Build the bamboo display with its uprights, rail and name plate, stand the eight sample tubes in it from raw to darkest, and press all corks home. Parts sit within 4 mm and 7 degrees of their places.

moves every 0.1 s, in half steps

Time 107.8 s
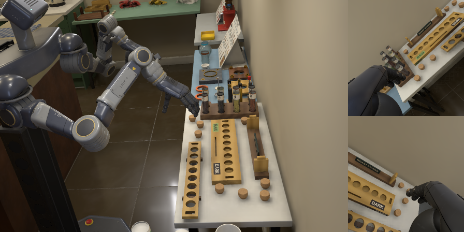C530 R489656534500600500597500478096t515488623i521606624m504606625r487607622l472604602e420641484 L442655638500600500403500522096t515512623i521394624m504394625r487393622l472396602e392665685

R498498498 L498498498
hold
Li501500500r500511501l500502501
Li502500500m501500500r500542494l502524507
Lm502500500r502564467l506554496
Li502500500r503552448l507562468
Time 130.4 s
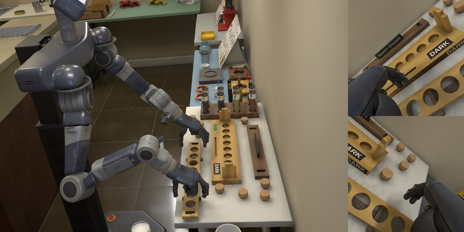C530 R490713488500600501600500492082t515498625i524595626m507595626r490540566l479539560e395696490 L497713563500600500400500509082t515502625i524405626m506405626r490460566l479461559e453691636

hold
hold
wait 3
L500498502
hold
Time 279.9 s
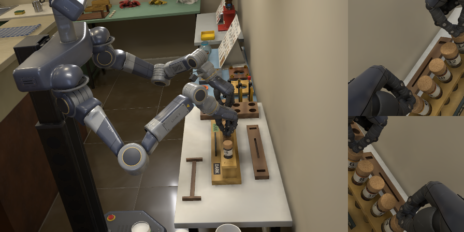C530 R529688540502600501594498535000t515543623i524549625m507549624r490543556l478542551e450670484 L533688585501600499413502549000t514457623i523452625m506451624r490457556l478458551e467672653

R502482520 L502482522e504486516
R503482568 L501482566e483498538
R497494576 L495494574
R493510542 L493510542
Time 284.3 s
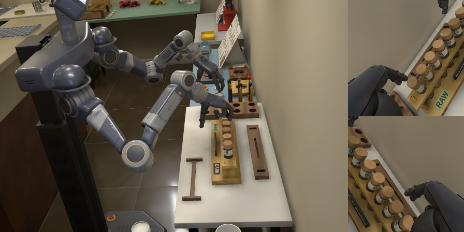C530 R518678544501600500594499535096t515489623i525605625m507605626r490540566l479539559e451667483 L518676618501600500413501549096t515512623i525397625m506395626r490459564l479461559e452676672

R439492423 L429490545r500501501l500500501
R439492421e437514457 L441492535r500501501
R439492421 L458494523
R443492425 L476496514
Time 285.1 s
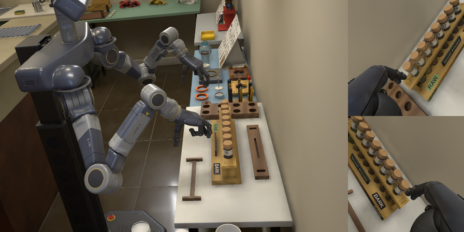C530 R497675515501600501594499535096t515488623i523606624m507606625r490540566l478539559e425675470 L504674627500600500413500549096t515512623i524394624m506393625r490460566l478461560e443679677

R492498494
hold
hold
hold
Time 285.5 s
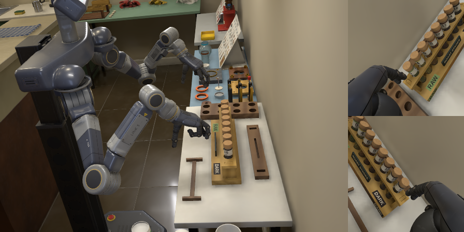C530 R495675513500600500594500535096t515488623i523606624m507606625r490540566l478539559e424675470 L504674627500600500413500549096t515512623i524394624m506393625r490460566l478461560e443679677

hold
R496498500 L494498500
R496496500
L496498502
hold
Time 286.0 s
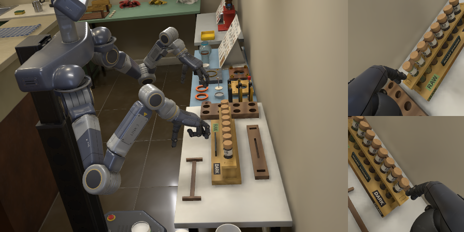C530 R495674513500600500594500535096t515488623i523606624m507606625r490540566l478539559e424675470 L504674627500600500413500549096t515512623i524394624m506393625r490460566l478461560e443679677

L498498500
hold
hold
hold
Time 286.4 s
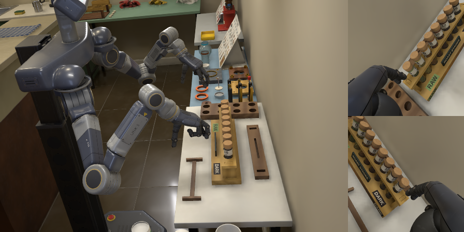C530 R495674513500600500594500535096t515488623i523606624m507606625r490540566l478539559e424675470 L504674627500600500413500549096t515512623i524394624m506393625r490460566l478461560e443679677

hold
hold
hold
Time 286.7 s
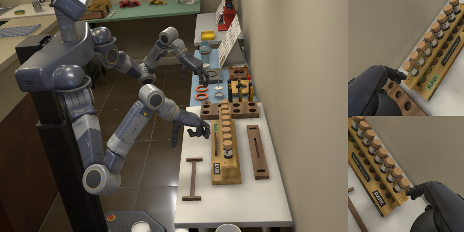C530 R495674513500600500594500535096t515488623i523606624m507606625r490540566l478539559e424675470 L504674627500600500413500549096t515512623i524394624m506393625r490460566l478461560e443679677

hold
hold
hold
hold
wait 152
done
